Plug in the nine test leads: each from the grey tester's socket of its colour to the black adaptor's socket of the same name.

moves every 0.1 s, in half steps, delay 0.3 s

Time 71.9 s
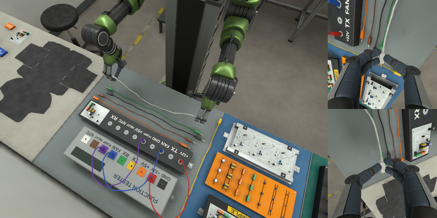C565 R442668372485593467437465431005t500490643i512512646m488512646e484604452 L537669320479593470525535590005t500511643i512489646m488488646e573605401

R507418456460528488500 L430420513494482547500i500528485
R504424453460526488500 L428426511495482549500
R504430448460524488500 L426432510497484550500
R500436445460524488500 L425438507499484551500
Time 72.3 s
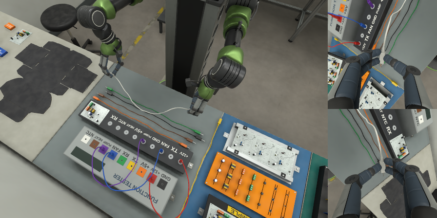C565 R443653366483584448424455452005t500490643i512512646m488512646e490601455 L526654322460584463504542591005t500511643i512489646m488488646e575601408

R497442442462522488500 L424446505499486551500
R494448439462522487500 L423452502501488551500
R489454435461520484500 L421458502501488551500
R486460431461520484500 L418464498503490552500
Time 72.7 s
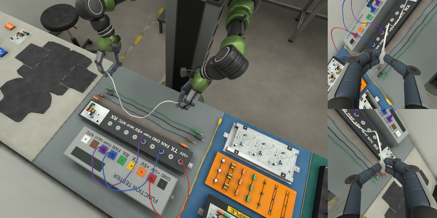C565 R443642356480572434416452474005t500490643i512512646m488512646e493600456 L513643323442569457483542589005t500511643i512489646m488488646e577599412

R482468430460518481500 L416474498503492552500
R479474427458518481500 L413480494503492552500
R472482424457516478500 L409490493503492550500
R469492421457514476500 L407500492503494550500
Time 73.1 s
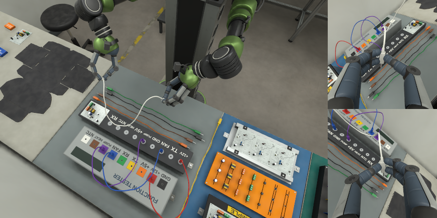C565 R441635345478558422410457494005t500490643i512512646m488512646e492601454 L500637323427551453467533588005t500511643i512489646m488488646e581599411

R464502417456512476500 L403512491506494549500
R461512414456510476500 L400524490505494546500
R455524412459508477500 L398540487504494542500
R455536412461508480500 L398554487504492537500
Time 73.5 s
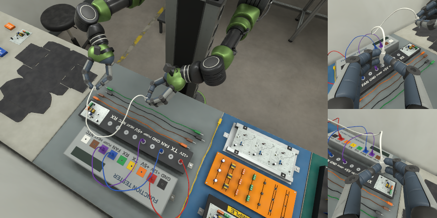C565 R437633332477541412405470510005t500490643i512512646m488512646e488605448 L484635322418530451455520587005t500511643i512489646m488488646e586601403

R456546414466508482500 L405566487504492531500
R459556419469506485500 L411576487504490525500
R462562429475506487500 L421586489502490518500
R465570437480506491500 L429592490502488511500
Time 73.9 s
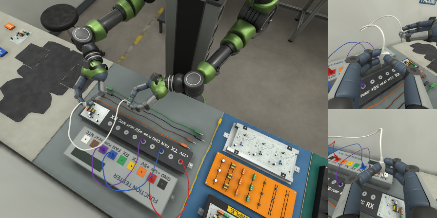C565 R429637317477523405403485520005t500490643i512512646m488512646e480609439 L467642319415512448449507585005t500511643i512489646m488488646e584607388

R469574444484506492500 L440598489502488507500
R472578452487506493500 L451602489503488503500
R479574463492506493500 L463598491503488499500
R483568475494506494500 L473588493502488494500
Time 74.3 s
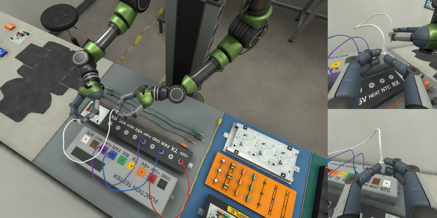C565 R423648305475512404403494525005t500490643i512512646m488512646e470611427 L455657317418505443443501582005t500511643i512489646m488488646e574611375

R490556486 L484572497502488494500
R494542494 L491554497502492494500
R497524497500502500500 L496534499501494496500
R500512500
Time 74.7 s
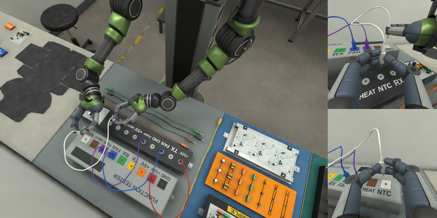C565 R419660300472508404404499528005t500490643i512512646m488512646e463612418 L450672315422507437437500578005t500511643i512489646m488488646e562612368

hold
hold
hold
hold
